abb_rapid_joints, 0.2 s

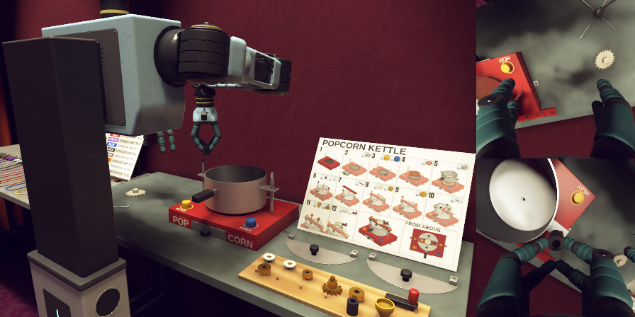R joints 81 5 -90 86 81 -89 -47, 417 64 1051, -1 -1 -100, -61 79 0, 16, tips 18 -15 131, 19 16 131, -19 6 128, -19 -7 128. L joints 73 69 -84 134 -102 87 140, 347 221 1050, 0 0 -100, 26 97 0, 112, tips 18 66 131, 19 -66 131, -19 -66 131, -19 66 131. Torso joints 839. Base. Camera -460 -686 1301, 79 56 -25, 57 -82 -1
T_ROB_R: MoveAbsJ [80.7,5.2,-89.6,86.4,81.2,-89.5,-46.6], vmax, fine, tool0;
T_ROB_R: g_MoveTo 15.5;
T_ROB_R: Set_thumb [18.5,-15.3,130.7];
T_ROB_R: Set_index [18.6,16.4,131.0];
T_ROB_R: Set_middle [-18.6,6.3,127.6];
T_ROB_R: Set_ring [-18.6,-7.1,127.6];
T_ROB_L: MoveAbsJ [72.9,68.9,-84.1,134.0,-101.6,87.2,140.0], vmax, fine, tool0;
T_ROB_L: g_MoveTo 111.7;
T_ROB_L: Set_thumb [18.4,66.5,131.0];
T_ROB_L: Set_index [18.6,-65.8,131.1];
T_ROB_L: Set_middle [-18.6,-66.0,130.9];
T_ROB_L: Set_ring [-18.6,65.7,131.0];
Set_torso [839.1];
Set_base [0.0,0.0,0.0];

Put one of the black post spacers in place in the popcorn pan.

T_ROB_R: MoveAbsJ [79.9,0.5,-91.4,80.7,80.1,-86.7,-53.7], vmax, fine, tool0;
T_ROB_R: g_MoveTo 0.9;
T_ROB_R: Set_thumb [18.5,-7.3,127.7];
T_ROB_R: Set_index [18.6,2.4,126.0];
T_ROB_R: Set_middle [-18.6,4.4,126.6];
T_ROB_R: Set_ring [-18.6,-4.4,126.6];
T_ROB_L: MoveAbsJ [72.9,68.8,-84.1,134.0,-101.6,87.2,140.1], vmax, fine, tool0;
T_ROB_L: Set_thumb [18.4,65.7,131.6];
T_ROB_L: Set_index [18.6,-66.0,131.7];
T_ROB_L: Set_middle [-18.6,-66.2,131.5];
T_ROB_L: Set_ring [-18.6,65.6,131.4];
Set_base [-0.2,-0.1,0.0];
